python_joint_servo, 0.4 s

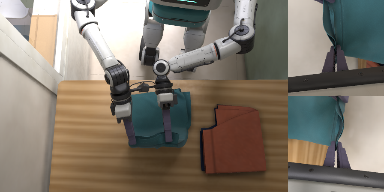R joints 111 28 -102 67 -89 48 -60, 744 -124 253, 70 29 -65, 65 11 75, 7. L joints 107 -2 -109 71 -144 79 9, 719 6 251, 94 24 -26, -25 -5 -97, 5. Torso joints 248. Base. Camera 816 -72 1193, -25 -4 -97, -15 99 0
right.servo_j([1.931, 0.483, -1.778, 1.168, -1.547, 0.840, -1.054])
right.gripper.move(0.007)
left.servo_j([1.865, -0.042, -1.909, 1.232, -2.509, 1.381, 0.160])
left.gripper.move(0.005)
torso.move(0.248)
base.move(0.000, 0.000, 0.000)

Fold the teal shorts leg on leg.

right.servo_j([1.901, 0.390, -1.743, 1.078, -1.516, 0.839, -1.118])
right.gripper.move(0.008)
left.servo_j([1.877, 0.039, -1.926, 1.311, -2.520, 1.420, 0.187])
left.gripper.move(0.004)
base.move(0.000, 0.000, -0.043)
